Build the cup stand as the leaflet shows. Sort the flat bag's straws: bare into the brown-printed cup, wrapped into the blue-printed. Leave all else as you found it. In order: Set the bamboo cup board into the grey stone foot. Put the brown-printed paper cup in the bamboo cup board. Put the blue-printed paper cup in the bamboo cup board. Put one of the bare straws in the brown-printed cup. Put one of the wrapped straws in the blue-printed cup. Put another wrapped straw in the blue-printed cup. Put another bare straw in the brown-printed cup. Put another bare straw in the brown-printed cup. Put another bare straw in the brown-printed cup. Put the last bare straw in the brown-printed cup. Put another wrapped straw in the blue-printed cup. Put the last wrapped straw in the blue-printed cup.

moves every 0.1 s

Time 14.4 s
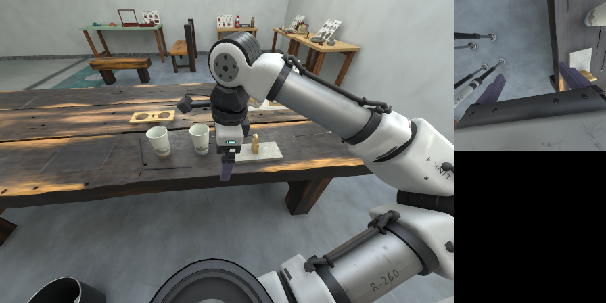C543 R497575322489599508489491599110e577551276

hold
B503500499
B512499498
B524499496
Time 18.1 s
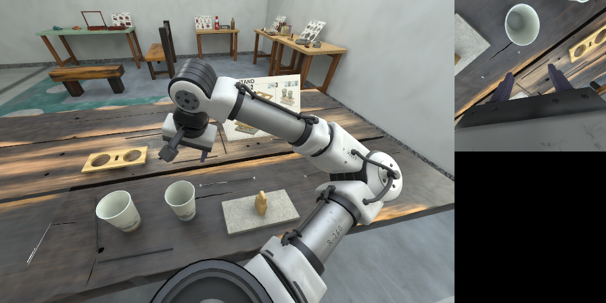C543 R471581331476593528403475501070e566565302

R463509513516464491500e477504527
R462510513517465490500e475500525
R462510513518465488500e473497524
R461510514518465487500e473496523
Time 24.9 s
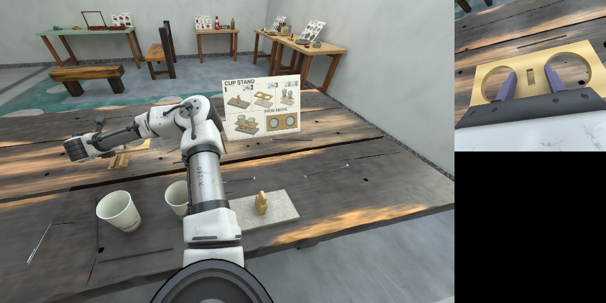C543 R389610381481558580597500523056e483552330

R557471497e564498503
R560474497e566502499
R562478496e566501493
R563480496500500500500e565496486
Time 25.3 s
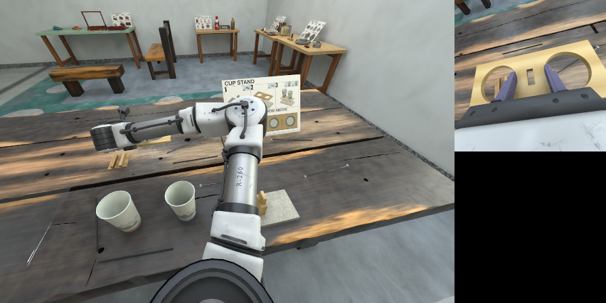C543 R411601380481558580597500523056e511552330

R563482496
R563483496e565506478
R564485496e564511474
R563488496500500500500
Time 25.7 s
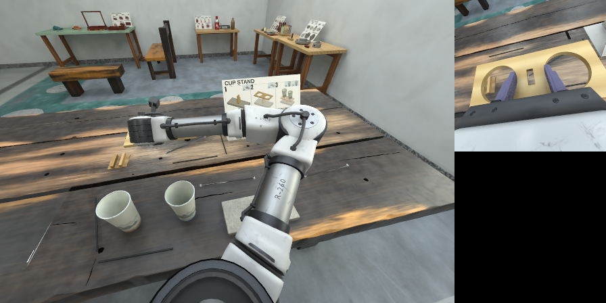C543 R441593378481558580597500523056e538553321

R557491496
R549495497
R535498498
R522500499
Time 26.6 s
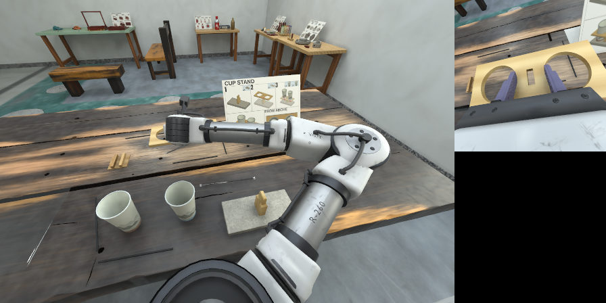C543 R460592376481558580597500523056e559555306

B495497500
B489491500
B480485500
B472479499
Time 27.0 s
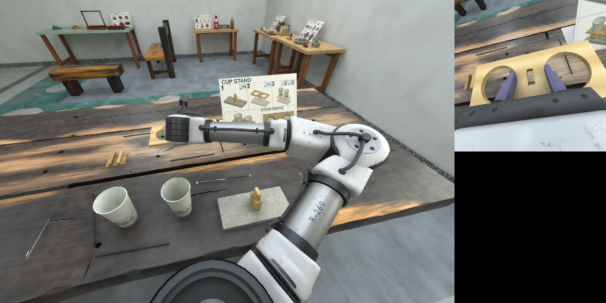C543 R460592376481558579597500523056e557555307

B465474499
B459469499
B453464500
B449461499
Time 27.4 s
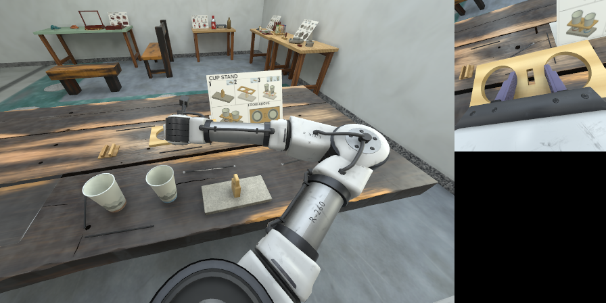C543 R461592376481558580597500523056e556555308

B446459499
B445458499
B444458499
B445458499
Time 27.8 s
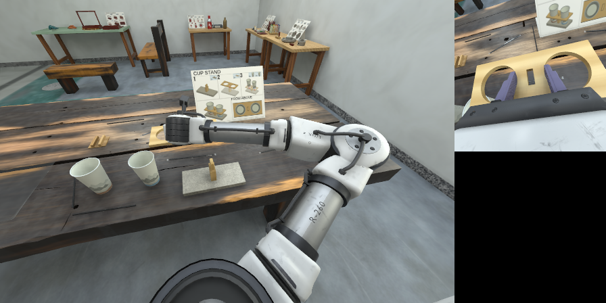C543 R460592376481557580597500523056e556555309

B447460499
B450462499
B454466499
B460470500
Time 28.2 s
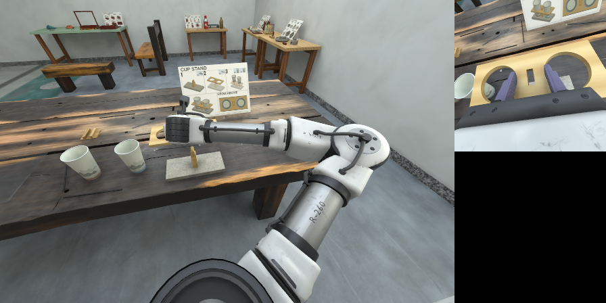C543 R460592377481557580597500523056e556555308

B467475500
B474480500
B481486499
B489492499
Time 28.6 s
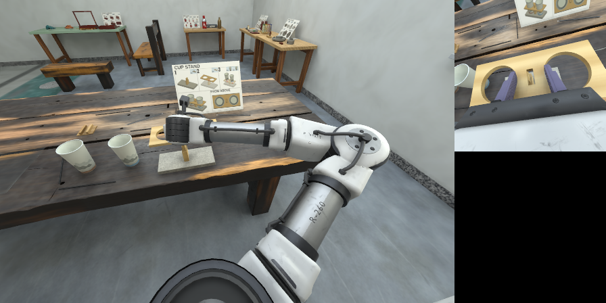C543 R460592377481557580597500523056e558555307

hold
hold
hold
hold
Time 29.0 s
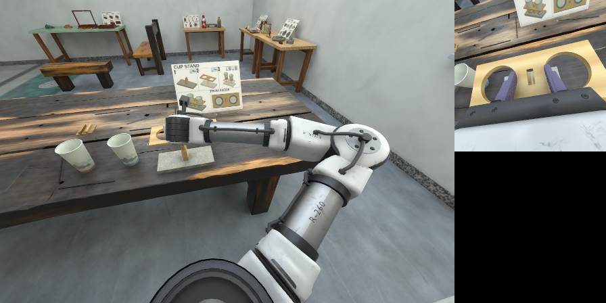C543 R460592376481558580597500523056e559555306

hold
hold
R499505501
R498510501
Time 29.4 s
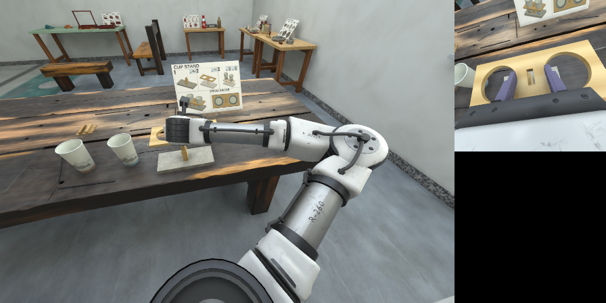C543 R460593377481557580597500523056e559555306

R498515502
R498517502
R498517501
R499516501500499500500
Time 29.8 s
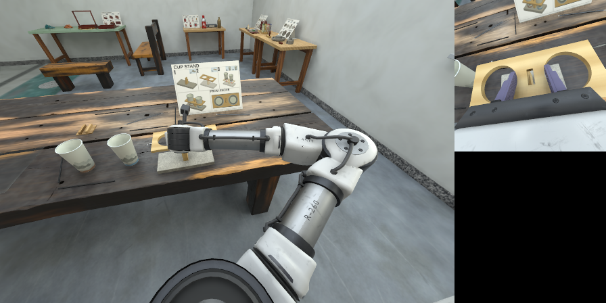C543 R459600377481557580597500523056e558559308

R499512500
R500508500
R500504500
R500503500
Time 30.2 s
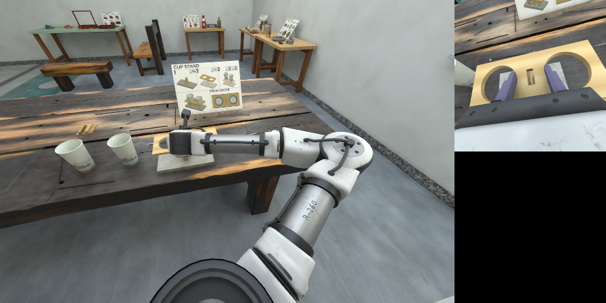C543 R459603378480557579597500524056e558561309

hold
hold
hold
R498500502
R496501505
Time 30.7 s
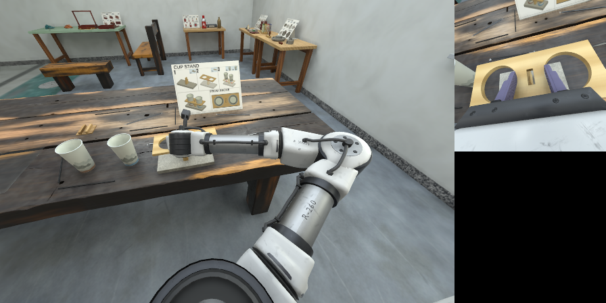C543 R459604378480557579597500524056e558562309

R491503510500501500500
R487503514
R486505515
R488506513
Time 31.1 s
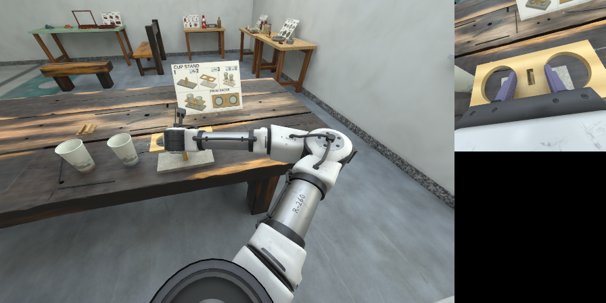C543 R454605383481558579597500523056e553563314

R491508509
R495509505
R498510502
R500510501
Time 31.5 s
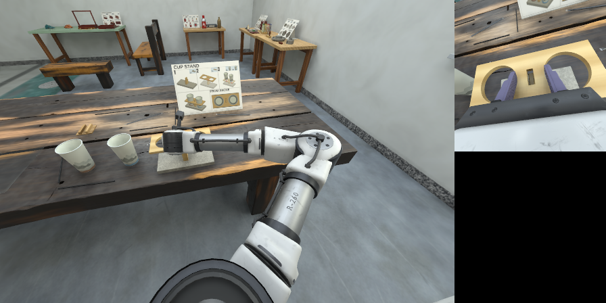C543 R452609386481557580597500523056e550566317

R500509500
R500508500
R500508499
R500510500
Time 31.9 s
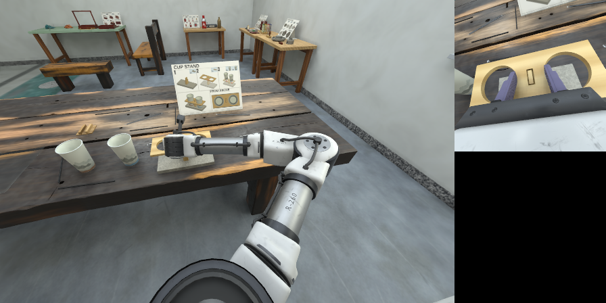C543 R452613386481558580597500523056e550568317

R500511500
R500513500
R501513500
R501512500
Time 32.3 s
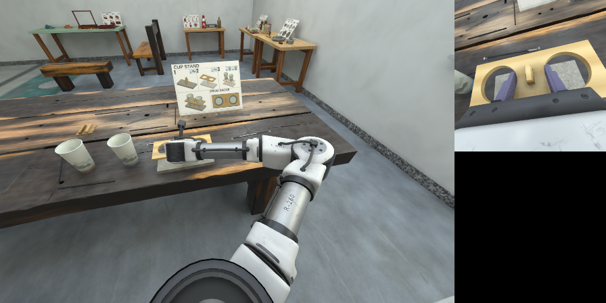C543 R452619386481558580597500523056e550571318

R501509500
R500506500
R500507500
hold
hold
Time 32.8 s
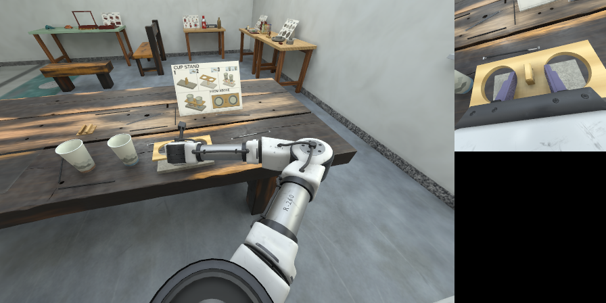C543 R451619386481557580597500523056e549573318

R501507500499501500540
R501507500499501500540
R500507500499500500540
R500507500499500500540
R500503501500500500540
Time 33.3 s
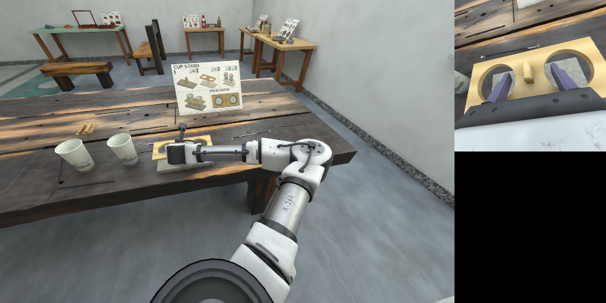C543 R452621386481558580597500523087e549573318

R500499500500500500530
hold
hold
hold
hold
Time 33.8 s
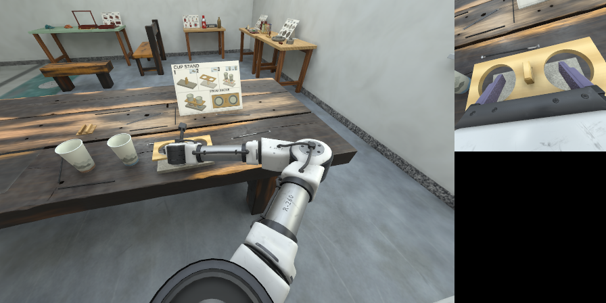C543 R452621386481558580597500523110e549573318

R500498499
R500495499
R501490498
R501483497
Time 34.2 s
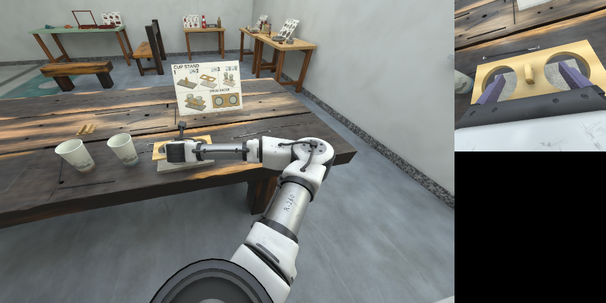C543 R452618385481558580597500523110e550572318

R497475496500499500500
R490469494500497500500
R480466491500494500500e490477502
R468466488500492500500e484476506
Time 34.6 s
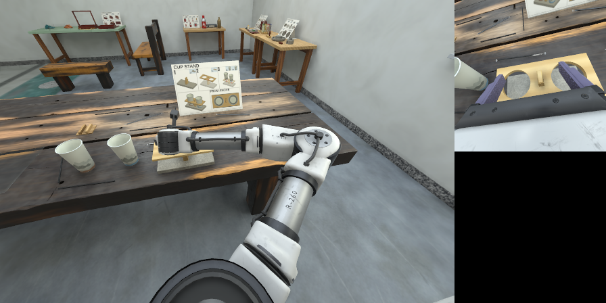C543 R446605382476558578596500529110e548564318

R456470486500491500500
R447476484500491500500
R441481483500491500500
R439485483500491500500
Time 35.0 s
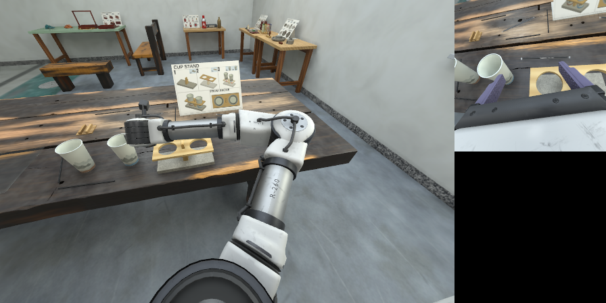C543 R423595375467558574591500541110e535558324

R438489482500491500500
R438491482500491500500e452494515
R437493483500491500500e451494512
R437495484501491500500
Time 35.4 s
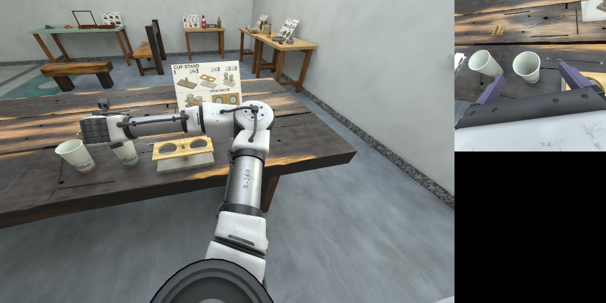C543 R397592368457558570585500552110e515555330

R437497485500491501500
R436499486500491501500
R437503488500492500500
R437507492500492500500e448507499
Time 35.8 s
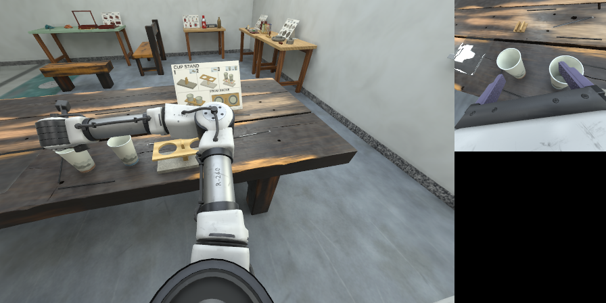C543 R370592362449558564578500562110e492557333

R442511496500493501500
R451513501501494501500
R464513503501496500500
R477511505500498500500
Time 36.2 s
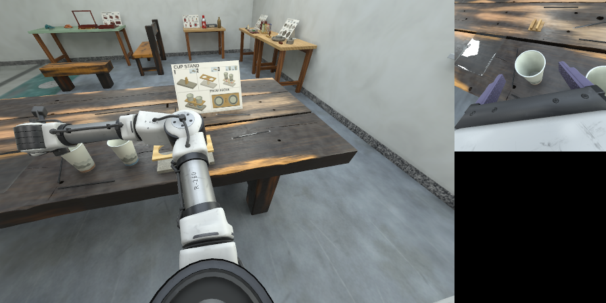C543 R351597362445558560573500568110e475561331

R488507504
hold
R500501501
hold
R500500500500499500500
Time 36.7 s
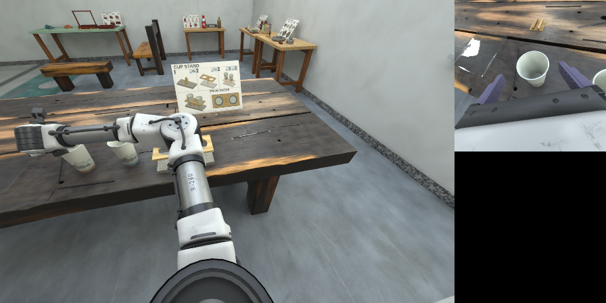C543 R349598363444558560573500568110e472563330

hold
hold
R499504502
R497508505
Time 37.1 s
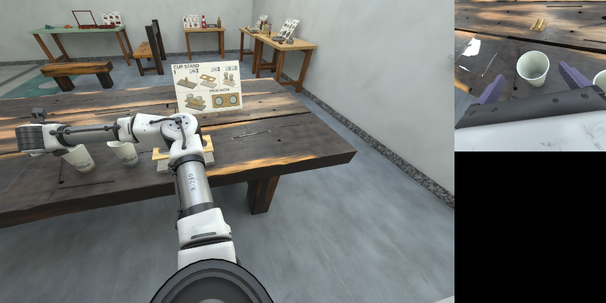C543 R349598363444558559573500569110e472564331

R494515509
R491520512
R488524515
R486525516
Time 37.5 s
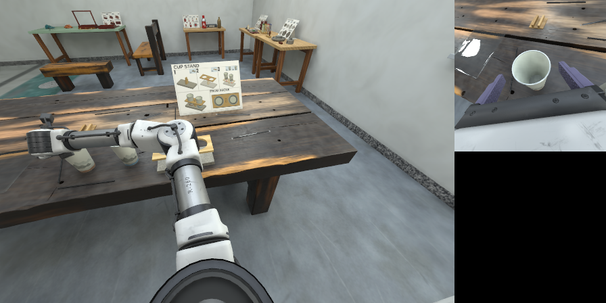C543 R345606368444558559573500569110e468569330

R487523514e485511496
R489517512
R493510508
R496506505
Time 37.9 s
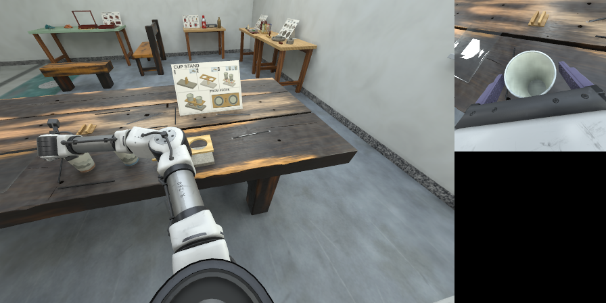C543 R341613373444558559573500569110e463573329

R498502502
hold
R500500500
hold
R500500500500500500470
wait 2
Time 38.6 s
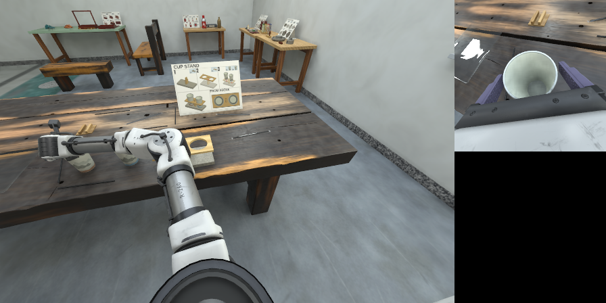C543 R340614374444558559573500569110e462573328

hold
hold
hold
hold
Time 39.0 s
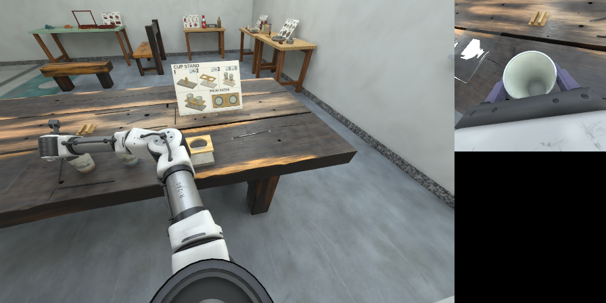C543 R340614374444558559573500569083e462573328

hold
hold
hold
R500494500
R500488500
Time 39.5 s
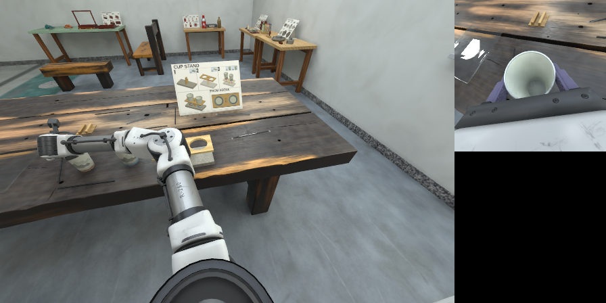C543 R340613374444558559573500569080e462573328

R500478500
R500474500
R500476501
R500483500
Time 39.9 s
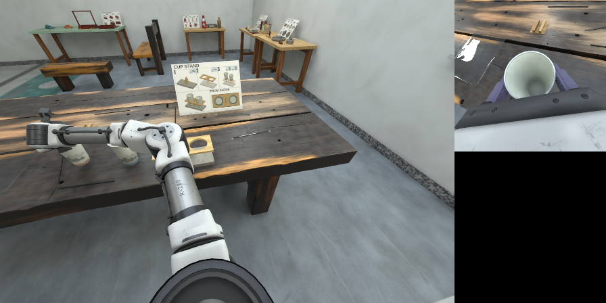C543 R340603374444558559573500569080e462568328

R500492500
R500498500
hold
hold
R501493500500501500500
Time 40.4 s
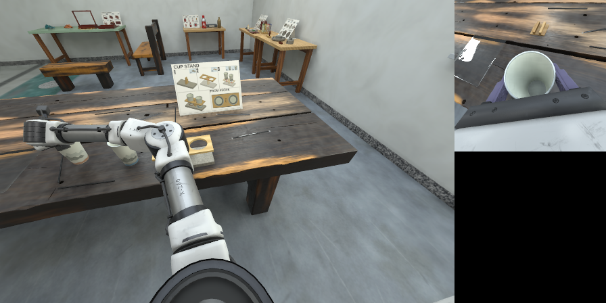C543 R340602374444558559573500569080e462567328

R502485500
R505472501500502500500
R510461502500504500500e506478498
R519453503500505500500e511472499
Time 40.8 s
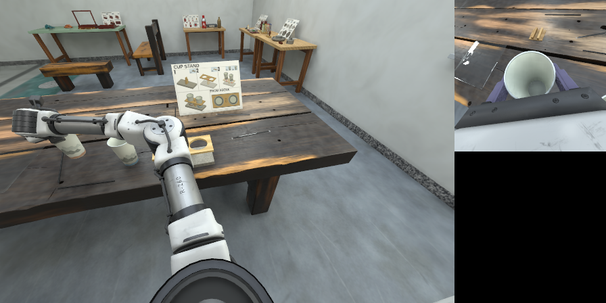C543 R342591374446558561575500566080e464562327

R527450503500506500500e518470499
R538455505500508500500e527473501
R547463506500509500500e535475502
R555474508500509500500e542481504
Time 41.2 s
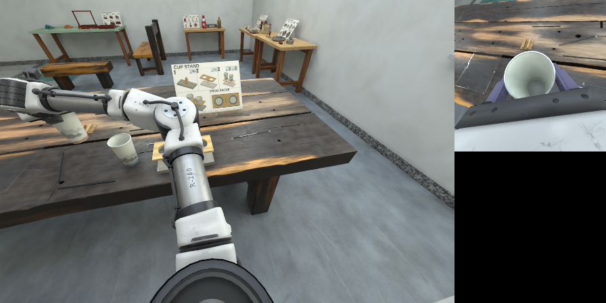C543 R357573376453557567582500558080e474551328

R560483508500509500500e545498508
R563493508500509500500e548504508
R564500509500509500500
R565505508500510499500
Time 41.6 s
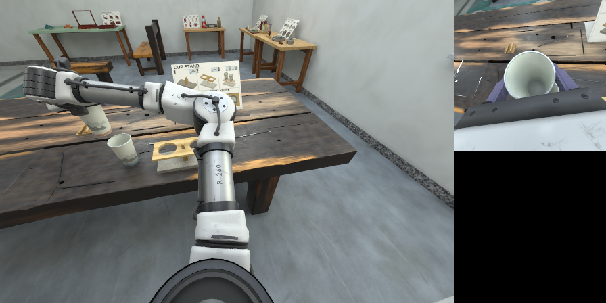C543 R383568379461557572588500547080e495550330

R564510508499510499500
R563515508499509500500e550504495
R563519508500509500500e550504492
R561523507500509500500
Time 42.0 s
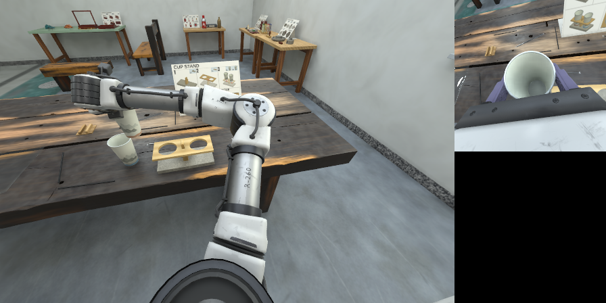C543 R410573382471557577594500535080e516551329

R557527507499509500500
R549529506499507499500
R539527505500506499500
R525521503500504500500
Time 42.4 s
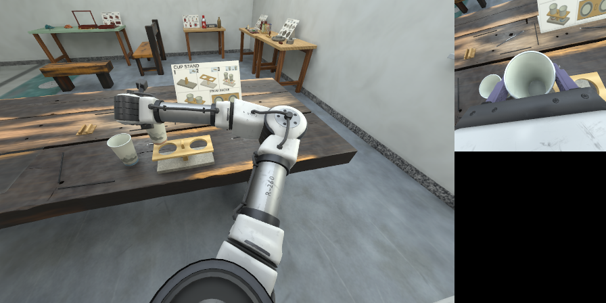C543 R431585385480557579597500525080e532556325

R514516501
R506508500500501500500
hold
R500500500
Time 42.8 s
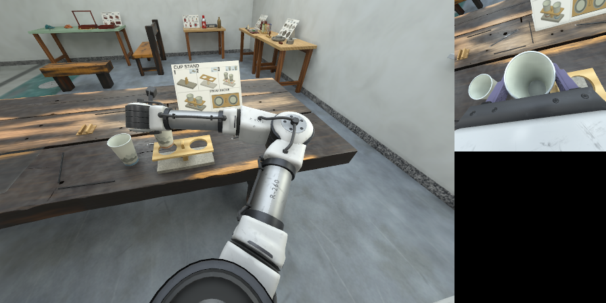C543 R435589385481557580597500523080e535559325

hold
R500501500
R500503500
R500506500
R501512499
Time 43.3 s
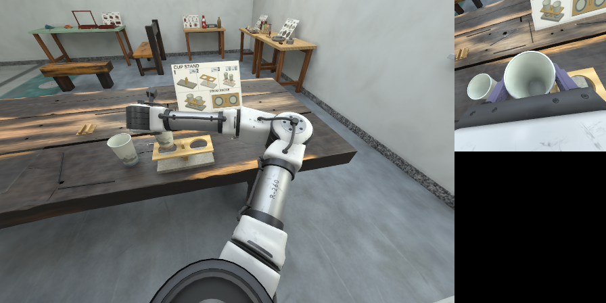C543 R435589385481557580597500523080e535559325

R501518499
R501524499
R501528500e499510502
R501529500
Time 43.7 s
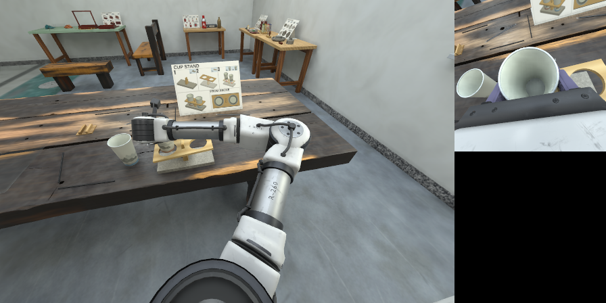C543 R435599385481557580597500523080e535564325

R500522500
R500499500
hold
R500496503
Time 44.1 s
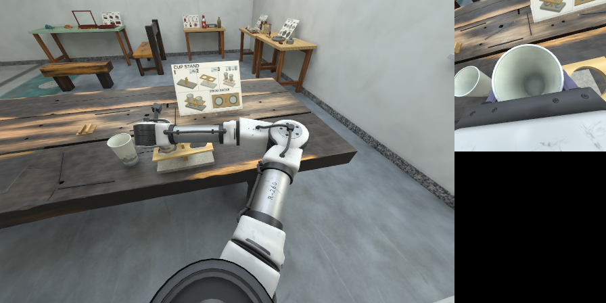C543 R435602385481557580597500523080e535565325

hold
hold
R500498501
R500496502
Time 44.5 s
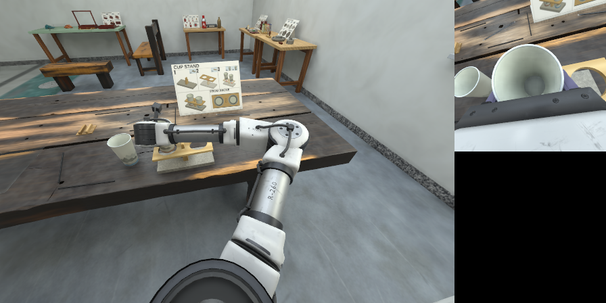C543 R435601385481557580597500523080e535565325

R499495504
R499495504
R499493502
R500491501
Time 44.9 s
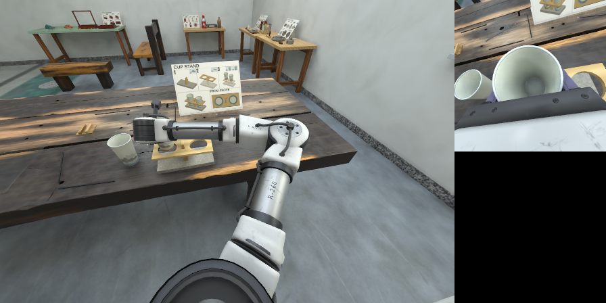C543 R435599386481557580597500523080e535564325

R500491500
R500493500
hold
hold
